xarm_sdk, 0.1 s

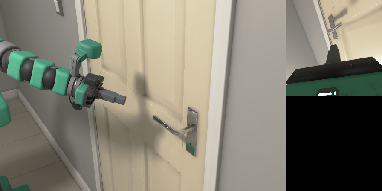R 786 402 1094, 67 69 -26, -71 71 5, 0. Camera 1556 7 1542, -76 46 -45, 53 85 -3
arm.set_servo_cartesian([786.1, 402.5, 1094.0, 169.7, 74.7, -145.0])
arm.set_gripper_position(0)

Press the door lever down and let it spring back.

arm.set_servo_cartesian([804.3, 403.4, 1093.7, 172.4, 78.6, -140.8])
arm.set_gripper_position(1)
